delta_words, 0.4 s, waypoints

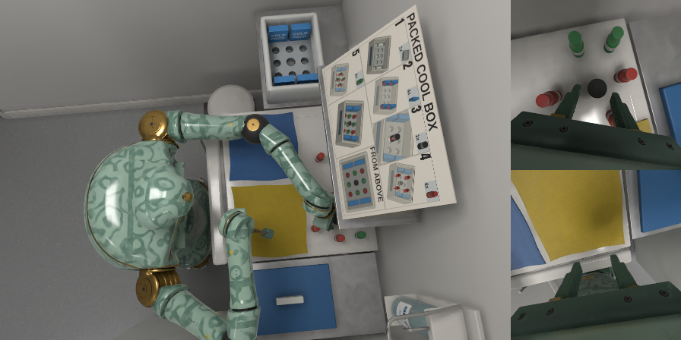R -48 1126 46, 0 100 0, 5 0 -100, 50. L 261 1214 89, 40 90 -16, -37 0 -93, 52. Base. Camera 1277, 0 98 21, 100 0 0

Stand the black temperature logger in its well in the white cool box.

R right 0 tipaway 0 L right 13 down 9 near 4 tipaway 0 B500500500
